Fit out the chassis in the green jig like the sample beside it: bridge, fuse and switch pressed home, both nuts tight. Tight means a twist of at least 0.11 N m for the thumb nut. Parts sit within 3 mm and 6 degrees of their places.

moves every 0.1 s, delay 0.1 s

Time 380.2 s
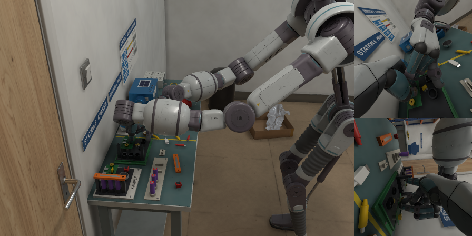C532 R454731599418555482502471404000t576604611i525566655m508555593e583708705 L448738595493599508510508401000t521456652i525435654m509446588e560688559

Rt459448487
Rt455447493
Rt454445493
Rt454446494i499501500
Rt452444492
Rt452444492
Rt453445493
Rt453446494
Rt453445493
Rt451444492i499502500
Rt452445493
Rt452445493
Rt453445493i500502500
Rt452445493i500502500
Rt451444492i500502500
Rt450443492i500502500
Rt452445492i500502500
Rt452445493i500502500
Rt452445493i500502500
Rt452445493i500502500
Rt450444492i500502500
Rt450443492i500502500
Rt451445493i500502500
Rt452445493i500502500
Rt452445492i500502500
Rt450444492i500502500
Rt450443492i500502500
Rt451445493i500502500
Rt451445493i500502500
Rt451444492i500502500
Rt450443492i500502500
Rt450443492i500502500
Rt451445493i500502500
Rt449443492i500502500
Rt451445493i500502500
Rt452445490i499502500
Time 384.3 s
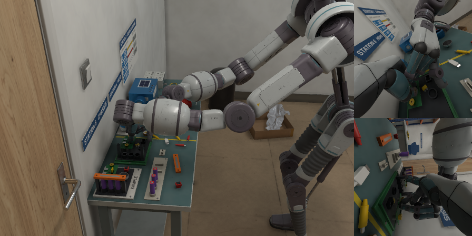C532 R454731599418555482502471404000t581606605i525567656m508555593e583708705 L448738595493599508510508401000t521456652i525435654m509446588e560688559

Rt454445493i499501499
Rt454445493
Rt453445493
Rt452444492
Rt451444492
Rt453445493i499502500
Rt453445493
Rt453445493
Rt453445493i500502500
Rt451443492i500502500
Rt451443492i500502500
Rt452445494i500502500
Rt452445493i500502500
Rt452445493i500502500
Rt450443492i500502500
Rt450443492i500502500
Rt451445493i500502500
Rt452445493i500502500
Rt452445493i500502500
Rt450443492i500502500
Rt451445492i500502500
Rt451445493i500502500
Rt452445492i500502500
Rt451445493i500502500
Rt451445493i500502500
Rt450443492i500502500
Rt451445493i500502500
Rt451445493i500502500
Rt451445492i500502500
Rt451445493i500502500
Rt450443492i500502500
Rt450443492i500502500
Rt451445493i500502500
Rt451445492i500502500
Rt451445493i500502500
Rt450443492i500502500
Rt450443492i500502500
Rt451445493i500502500
Rt451445493i500502500
Rt451445493i500502500
Rt450443492i500502500
Rt451445492i500502500
Rt451445493i500502500
Rt451445492i500502500
Rt451445493i500502500
Rt451445493i500502500
Rt449443492i500502500
Rt451445493i500502500
Rt453446491
Rt458449486i499502500
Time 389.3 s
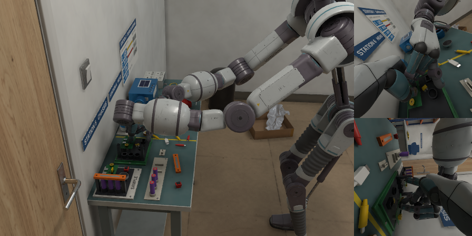C532 R454731599418555482502471404000t576604610i525567656m508555593e583708705 L448738595493599508510508401000t521456652i525435654m509446588e560688559

Rt460449484
Rt461449485i498501499
Rt459448485
Rt459448485
Rt460448485i498501499
Rt462450486
Rt462450486i497500499
Rt460449489
Rt457447493
Rt455446494
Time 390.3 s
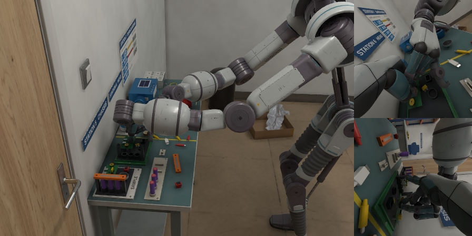C532 R454731599418555482502471404000t582607603i525567656m508555593e583708705 L448738595493599508510508401000t521456652i525435654m509446588e560688559

Rt453444492i498501499
Rt455446494
Rt455446494
Rt454445493
Rt454445493
Rt452444492i499501499
Rt452444492i499501500
Rt453445493
Rt454445493
Rt453445493i499502500
Rt451444492
Rt451444492
Rt453445493
Rt453445493
Rt452444492i500502500
Rt451443492i500502500
Rt451443492i500502500
Rt452445493i500502500
Rt450443492i500502500
Rt452445493i500502500
Rt453445490i499502500
Rt457447485
Rt461450486
Rt460447484i498501499
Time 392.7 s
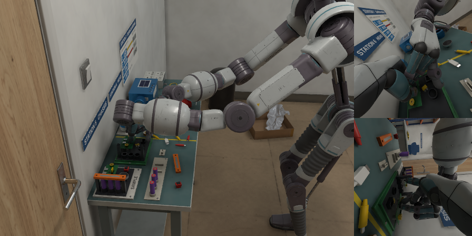C532 R454731599418555482502471404000t575604611i524569656m508555593e583708705 L448738595493599508510508401000t521456652i525435654m509446588e560688559

Rt458447486
Rt455446492
Rt455446493
Rt454445493i499501499
Rt452444492
Rt452444492
Rt453445493
Rt453445493
Rt453445493
Rt453445493i499502500
Rt451443492
Rt451443492
Rt453445493i500502500
Rt453445493i500502500
Rt453445492i500502500
Rt451443492i500502500
Rt451443492i500502500
Rt452445493i500502500
Rt452445493i500502500
Rt452444492i500502500
Rt450443492i500502500
Rt450443491i500502500
Rt454446491
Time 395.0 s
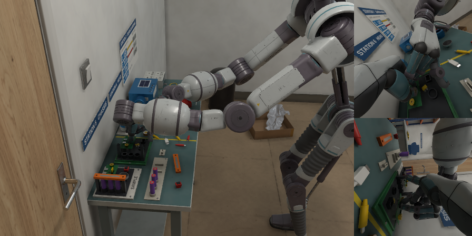C532 R454731599418555482502471404000t580606606i525568656m508555593e583708705 L448738595493599508510508401000t521456652i525435654m509446588e560688559

Rt459449487i499501500
Rt459447484i499501499
Rt459448487
Rt456447492i498501499
Rt455446493
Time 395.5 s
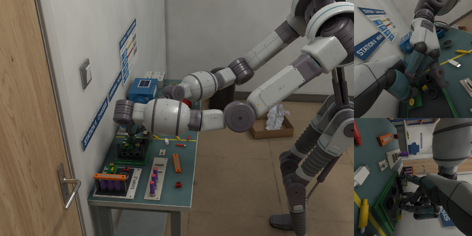C532 R454731599418555482502471404000t582607603i524569656m508555593e583708705 L448738595493599508510508401000t521456652i525435654m509446588e560688559

Rt455446494i499501499
Rt452444492
Rt452444492
Rt454445493
Rt454445493
Rt453444492
Rt452443492
Rt452443492i499502500
Rt453445493
Rt453445492i500502500
Rt453445493
Rt452445493i500502500
Rt451443492i500502500
Rt452445493i500502500
Rt452445493i500502500
Rt452445492i500502500
Rt452445493i500502500
Rt450443492i500502500
Rt450443492i500502500
Rt455446491
Rt459448486i499501500
Rt459448487
Rt456446492i499501499
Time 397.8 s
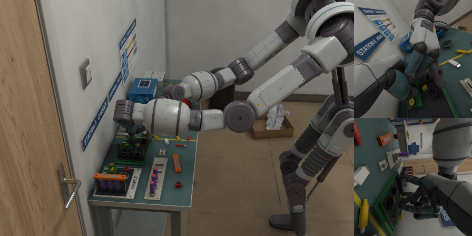C532 R454731599418555482502471404000t580607605i524570656m508555593e583708705 L448738595493599508510508401000t521456652i525435654m509446588e560688559

Rt453444492
Rt452444492
Rt454445493
Rt454445493
Rt454445493
Rt452444492
Rt453445492i499502500
Rt453445493
Rt453445492i500502500
Rt453445493
Rt453445493
Rt451443492
Rt452445493
Rt452445493
Rt452445492
Rt452445493
Rt451443492
Rt451443492
Rt452445493
Rt452445492
Rt452445493
Rt450443492
Rt450443492
Rt454446491
Rt459448486
Rt457446486i499501499
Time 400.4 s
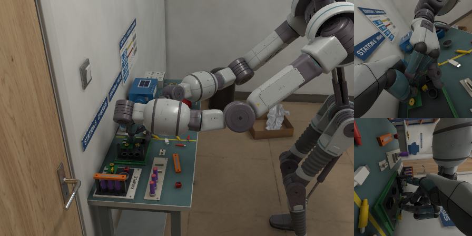C532 R454731599418555482502471404000t576605610i524570656m508555593e583708705 L448738595493599508510508401000t521456652i525435654m509446588e560688559

Rt454445490
Rt454445493
Rt454445493
Rt454445493
Rt452444492
Rt452443492
Rt453445493
Rt451443492i500502500
Rt453445493
Rt451443492
Rt451443492
Rt453444492
Rt452445493
Rt453445493
Rt453445493
Rt451443492
Rt451443491
Rt452445493
Rt452445493
Rt452445492
Rt450443492
Rt450443492
Rt455446490
Rt459449486
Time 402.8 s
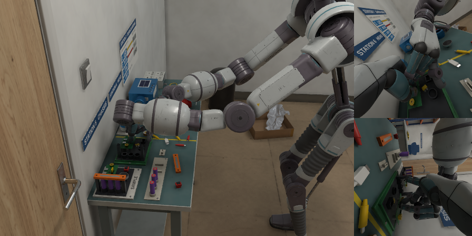C532 R454731599418555482502471404000t576604611i524571656m508555593e583708705 L448738595493599508510508401000t521456652i525435654m509446588e560688559

Rt459448486i499500499
Rt456446492
Rt453444492
Rt452443492
Rt454445494
Rt454445493
Rt452443492
Rt453445493i499502500
Rt453445493
Rt453445493i500502500
Rt451443492
Rt451443492
Rt453445493
Rt453445493
Rt452445493
Rt453445493
Rt452445493
Rt452445493
Rt452445493
Rt452445493
Rt451443491
Rt452445493
Rt452445493
Rt452444492
Rt450443492
Rt450443492
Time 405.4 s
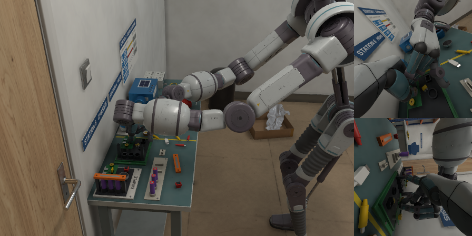C532 R454731599418555482502471404000t581607604i524570656m508555593e583708705 L448738595493599508510508401000t521456652i525435654m509446588e560688559

Rt454446490
Rt460448486i500501499
Rt457446486i499500499
Rt454445490
Rt454445493
Rt454445493
Rt454445493
Rt452443492
Rt453444492i499501500
Rt453445493
Rt453445492
Rt453445493i500501499
Rt453445493
Rt451443491
Rt453445493
Rt453445493
Rt453444492
Rt453445493
Rt451443492
Rt451443492
Rt452445493
Rt452445492
Rt452445493i500502500
Rt451443492
Rt451443492
Rt452445493
Rt452445493
Rt452445493
Rt450443492i501502500
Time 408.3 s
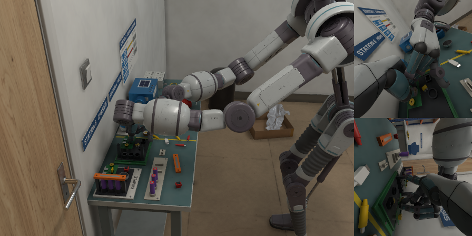C532 R454731599418555482502471404000t581607604i524570656m508555593e583708705 L448738595493599508510508401000t521456652i525435654m509446588e560688559

Rt452445493
Rt455446491i500501500
Rt459447486i499500499
Rt459448487i499500499
Rt456446492
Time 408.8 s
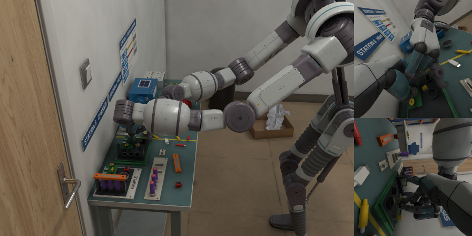C532 R454731599418555482502471404000t580607605i524571657m508555593e583708705 L448738595493599508510508401000t521456652i525435654m509446588e560688559

Rt453444492
Rt454445493
Rt454445493
Rt454445492
Rt452443492
Rt452443492
Rt453445493
Rt453445493
Rt453444492
Rt451443492
Rt451443491
Rt453445493i500502500
Rt451443492
Rt453445493
Rt451443492
Rt451443492
Rt452444492
Rt452445493
Rt452445493
Rt452445493
Rt452444492
Rt452445493
Rt452445493
Rt452445493
Rt450443491
Rt450443492i501502500
Rt452445493
Rt455446491i500501500
Rt459447485i499500499
Rt459448488i499500499
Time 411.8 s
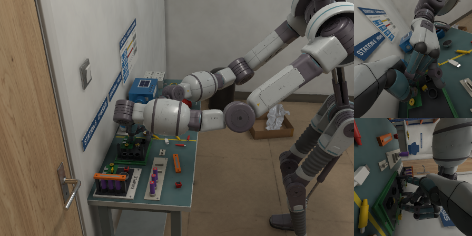C532 R454731599418555482502471404000t579606607i524571657m508555593e583708705 L448738595493599508510508401000t521456652i525435654m509446588e560688559

Rt454444490i499500499
Rt454446493
Rt454445493
Rt454445493
Rt452443492
Rt452443492
Rt453445493i500502500
Rt453445492
Rt453445493
Rt453445493
Rt451443491
Rt453445493
Rt453445493
Rt453444492
Rt453445493
Rt451443492
Rt451443492
Rt452445493
Rt452445492
Rt452445493
Rt451443491
Rt451443492
Rt452445493
Rt452445493
Rt452445493
Rt450443492i501502500
Rt450443491
Rt453444489i500501500
Rt457446485i499500499
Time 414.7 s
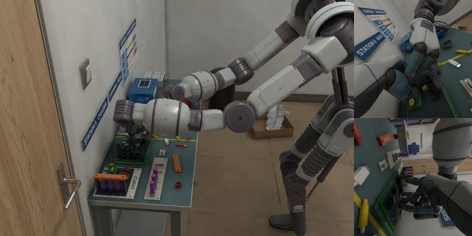C532 R454731599418555482502471404000t575604611i525571657m508555593e583708705 L448738595493599508510508401000t521456652i525435654m509446588e560688559

Rt459447484i499500499
Rt461449486i499500499
Rt462449485
Rt460448488i498500499
Rt457446492i498500499
Rt456446493
Rt455446494
Rt453444492i498501499
Rt453444492i499501499
Rt454445493
Rt454445493
Rt454444492
Rt452443492
Rt452443492
Rt453445493i499502500
Rt452443492
Rt453445493
Rt452443492i500502500
Rt451443492
Rt453444492
Rt453445493
Rt453445493
Rt453445493
Rt451443492
Rt451443491
Rt452445493
Rt453445493
Rt453444492
Rt451443492
Rt451443492
Rt452445493
Rt452445493
Rt452444492
Rt451443492
Rt451443491i501502500
Rt452445493
Rt450443492
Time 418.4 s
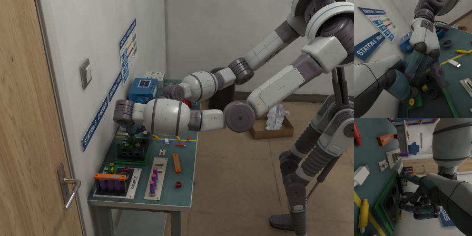C532 R454731599418555482502471404000t581607604i525570656m508555593e583708705 L448738595493599508510508401000t521456652i525435654m509446588e560688559

Rt452445493
Rt455446491i499501499
Rt457446485
Rt459448487i499500499
Rt456446492
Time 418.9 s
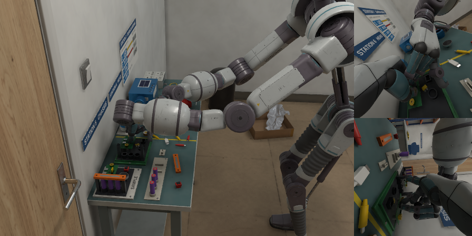C532 R454731599418555482502471404000t580607605i524571656m508555593e583708705 L448738595493599508510508401000t521456652i525435654m509446588e560688559

Rt455446493
Rt452444492
Rt452443491
Rt454445493
Rt454445493
Rt453445492
Rt451443492
Rt451443492
Rt453445493i500501500
Rt453445493
Rt453444492
R502499500t451443492 L500502500
R505498502t451443491 L500500500
R511495504t452445493 L500499500
R518491506t451443492 L499497500
R528485509t452445493e521515513 L500496500
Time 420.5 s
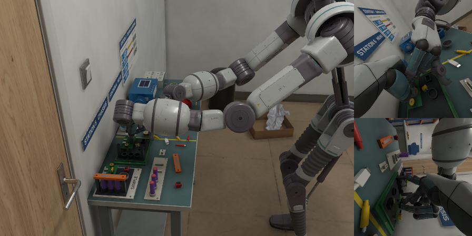C532 R456731599418555482501471404000t581607604i524570656m508555593e585710706 L448738595493599508510508401000t521457652i525435654m509446588e560689559

R536480513t451443492e527517518 L500495500
R538475517t451443491e528517520 L501495500
R536473520t451443492e525514520 L500493501t500500501i500498501m499500505
R529472522t452445493e519509521 L500491500t500497501i500501501
R523471522t452445493e514504521 L500488500t500496501
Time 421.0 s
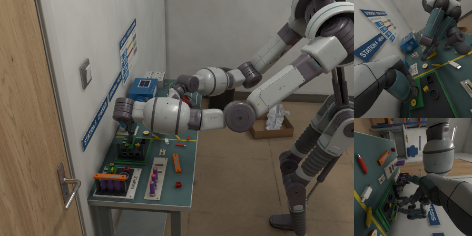C532 R473720606418555482502471404000t581607604i524570656m508555593e598718715 L448736595493599508510508401000t521458653i525434654m509446589e560688558

R522472520t452445493e512502519 L500487500t500495500
R524475518t452445493e513503517 L500486500t500494500
R520483512t450443491 L500489500t500494500
Rt452445493 Lt500497499i500503499m501500499
Rt452445493i501501500 Li500502499m501500498
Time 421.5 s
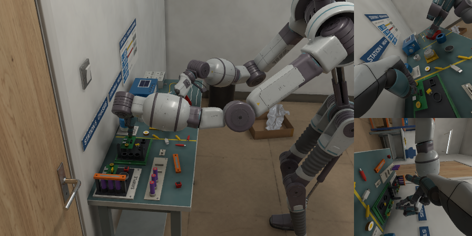C532 R485707616418555482502471404000t581607604i524570656m508555593e604719724 L448729595493599508510508401000t521452654i525435655m508446593e559687557

Rt452444492 L499501499
Rt450443492 Lt501497499i501503499m500500498
Rt450443492 Lm500500498
Rt454446490i499501500 Lm500500498
R502499502t459449486i499501499 Li500503499
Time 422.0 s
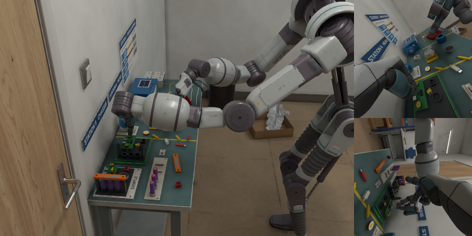C532 R485707616418555482502471404000t576604611i525571657m508555593e604720724 L448729595493599508510508401000t521452653i525435655m509446590e559687557

R506496507t459448486i499500499 Lm500500499
R513493514t456446491i499500499
R520488522t453444492
R527485529t454445493e518499529
R531481534t454445493e521497535
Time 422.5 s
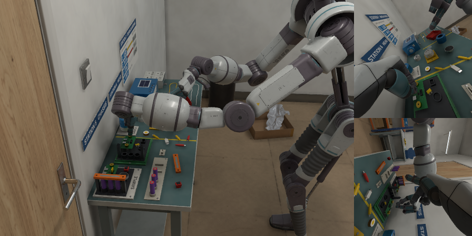C532 R488705620418555482502471404000t581607604i524570656m508555593e608720728 L448729595493599508510508401000t521452653i525435655m509446588e559687557

R534480536t452444492e523496537
R535481537t452443492i499502500e525495537
R535480537t453444492e525493538
R534479537t453445493i500502500e525490539
R535480537t453445493e526488539
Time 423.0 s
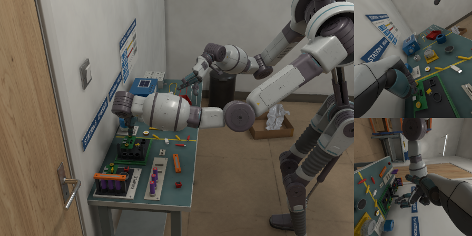C532 R506694639418555482502471404000t581607604i524570656m508555593e620718746 L448729595493599508510508401000t521452653i525435655m509446588e559687557

R535480538t453445493e528486540
R535480538t451443492e530483540
R534480537t451443491e531479541
R533480536t453445493e531476540 Lt500498499i500502499
R531483533t453445493e531476538
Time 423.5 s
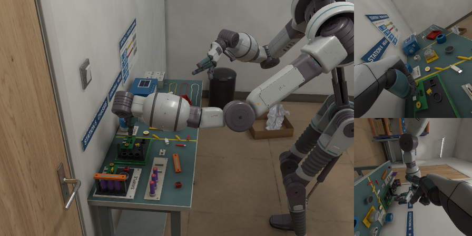C532 R522685656418555482502471404000t581607604i524570656m508555593e634710767 L448729595493599508510508401000t521452653i525435655m509446588e559687557

R526485528t453444492e527477533
R519489521t451443492
R512493513t451443492
R505497506t452445493
Rt453445493
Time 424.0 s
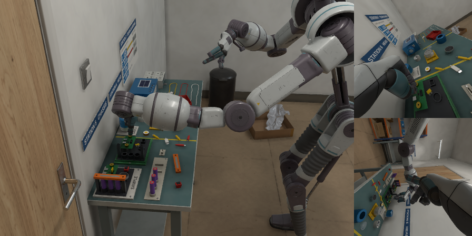C532 R535677671418555482502471404000t581607604i524570656m508555593e646700781 L448729595493599508510508401000t521452653i525435655m509446588e559687557

Rt452444492
Rt451443492
Rt451443491
Rt452445493
Rt450443492
Rt452445493
R500499500t455446491
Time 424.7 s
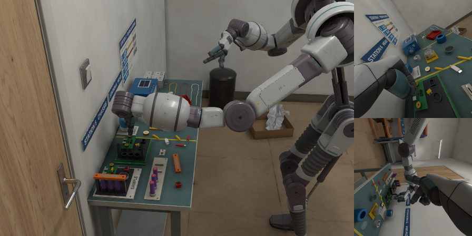C532 R536677671418555482502471404000t581607604i524570656m508555593e646700782 L448729595493599508510508401000t521452653i525435655m509446588e559687557

Rt457446485
Rt459448487i499500499
Rt456446492i499500499
Rt455446493 Li501505499
Rt452444492 Lt500502501i500498501
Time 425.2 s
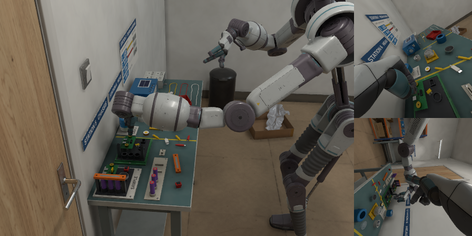C532 R536677671418555482502471404000t581607604i524570656m508555593e646700782 L448729595493599508510508401000t521452653i525435655m509446588e559687557

Rt452443492 Lt500517504i498477504m500500501
Rt454445493 Lt500533504i497459503m500500502
Rt454445493i499501500 Lt501545501i497449499m500500504
Rt454445492 Lt501544496
Rt452443492 Lt501530495i500478495
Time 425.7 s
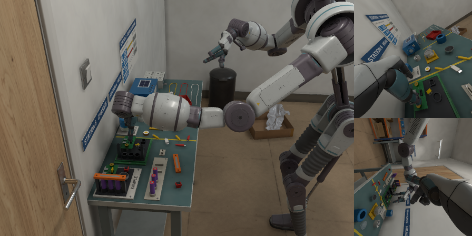C532 R536677671418555482501471404000t581607604i524570656m508555593e646700782 L448729595493599508510508401042t521483657i522395658m509446591e559687557

Rt452443492i500501499 Lt500516496i500488496
Rt453445493 Li500491497
Rt453445493
Rt453444492
Rt451443492
Rt451443491
Rt452445493 Lt500497501i500504500
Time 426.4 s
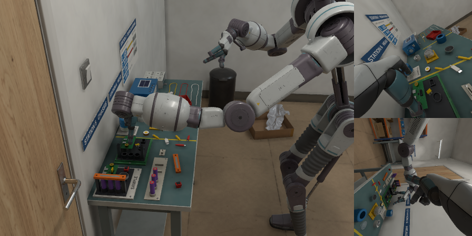C532 R536677671418555482501471404000t581607604i524570656m508555593e646700782 L448729595493599508510508401083t522514652i522375654m509446592e559687557

Rt451443492 Lt500493501i500507500
Rt452445493 L500500500500501500500t499490501i499509500
Rt451443492 L500501500t499490501i499507499
Rt451443491 L500501500499501499500t500490500i500507499
Rt451443492 L501502500499501499500t500490500i500508500
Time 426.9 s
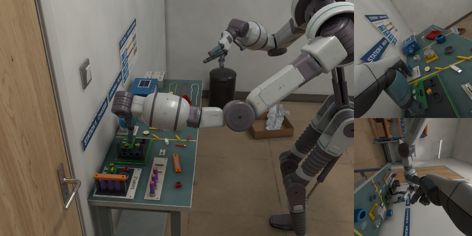C532 R536677671418555482501471404000t581607604i524570656m508555593e646700782 L448729595493599508509508401066t521503653i521387655m509446592e559687557

Rt452445493 L501502500499502500500t500489500i500510496
Rt452445493 L501504500499502500500t500491499i501510490
Rt452444492i501502500 L501504500499502499500t500490494i502510485
Rt452445493 L501504500499502499500t502489487i503509485
Rt450443492 L502504500499503499500t502490483i502509491
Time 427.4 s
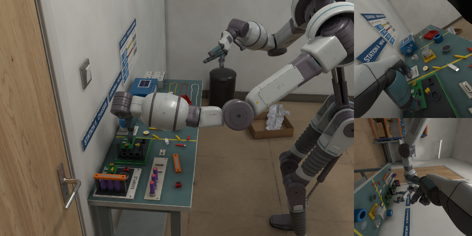C532 R536677671418555482501471404000t581607604i525570656m508555593e646700782 L449731595495600506506506400040t522485650i523405642m509446592e558686558

Rt450443492 L502505500499503499500t502493486i502509496
Rt455446490i499501499 L502506500499503499500t500493492i500502499
Rt459448486i499500499 L502507500498503499500t500492497i500503499
Rt459447486i499500499 L502507500498503499500t500500502i501503499
Rt456446492 L502507500498503499500t501494500i502511496m500500498
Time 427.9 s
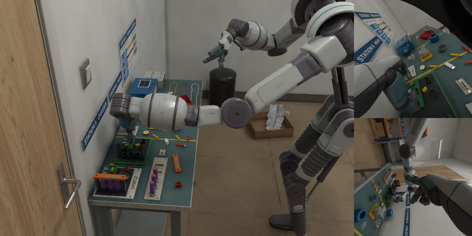C532 R536677671418555482501471404000t581607604i524570656m508555593e646700782 L450734595497600504501504400022t524472634i525414635m509446592e557684559

Rt453444492 L503507500499503499500t500502499i500501500m500500501
Rt452443492 L502506500499503500500t500499498
Rt454445493 L502506500499503500500t500498499i499496502
Rt454445493 L502506500499503499500t500490497i501508497m500500498
Rt454445492 L502505500499502499500t500499500i500499500m499500500
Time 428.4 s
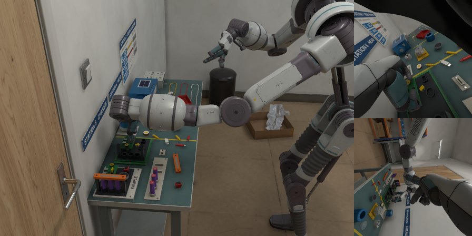C532 R536677671418555482501471404000t581607604i524570656m508555593e646700782 L451737594498600502496502400020t524471633i526416635m509446593e556684560

Rt452443492 L501504500499502499500t500500501i500499500
Rt452443492 L501504500499502499500i499495502m500500501
Rt453445493 L500504500499502500500
Rt453445493i500501500 L501504500499501500500
Rt453444492 L501503500499501500500
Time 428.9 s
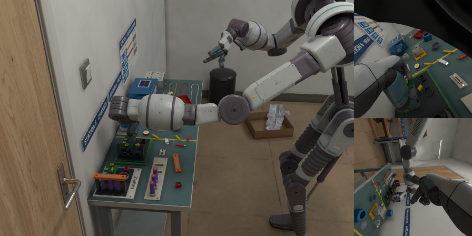C532 R536677671418555482501471404000t581607604i524570656m508555593e646700782 L451739594499600501492501400016t524468634i526416635m509446593e555682562

Rt451443492 L501502500
Rt451443491
Rt453445493 L500502500
Rt451443492 L499501500500501500500
Rt453445493
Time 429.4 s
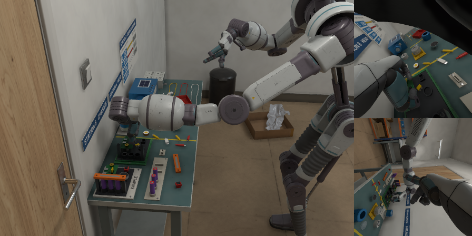C532 R536677671418555482501471404000t581607604i524570656m508555593e646700782 L452740594499600500492500400017t524468634i525416635m509446593e555682562

Rt451443492
Rt451443492
Rt452444492
Rt452445492
Rt452445493 L500499499
Rt452445493
Rt452444492
Rt450443492i501501500
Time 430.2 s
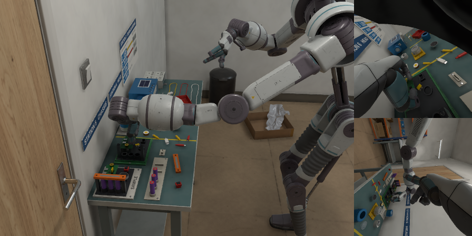C532 R536677671418555482501471404000t581607604i524570656m508555593e646700782 L452740594499600500491500400017t524468634i525416635m509446593e554682562

Rt452445493
Rt455446491i500501500
Rt458447485i499501499 L501501500
Rt459448488i499500499 L504508500
Rt454444490 L508514499500500499500
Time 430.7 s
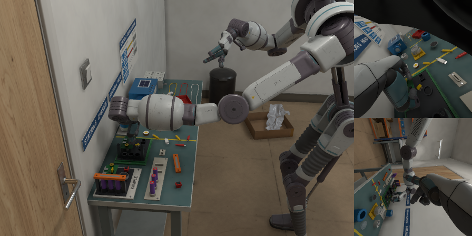C532 R536677671418555482501471404000t581607604i524571656m508555593e646700782 L452740594499600500491500400017t524468634i525416635m509446593e555682562

Rt453444492 L507517499
Rt454445493 L502513500
Rt454445493 L500511501
Rt454445493 L500509500
Rt452443492 L500507500
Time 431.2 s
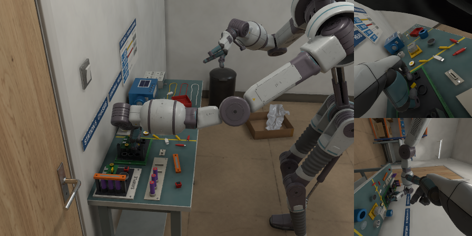C532 R536677671418555482501471404000t581607604i524570656m508555593e646700782 L454747594500600500491500400017t524468634i525416635m509446593e556684562

Rt453444492 L500505500
Rt453445493 L500505500
Rt453445492i500502500 L500504500
Rt453445493
Rt453445493 L500504500500500500500
Rt451443491
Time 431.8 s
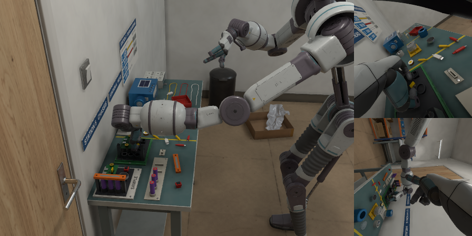C532 R536677671418555482502471404000t581607604i524570656m508555593e646700782 L454749594500600500491500400016t524468633i525416635m509446593e556684563

Rt453445493 Lt499501500
Rt453445493
Rt453444492 L500502500500500500500
Rt453445493 L500500500500500501500
Rt451443492 L500499500501499505500
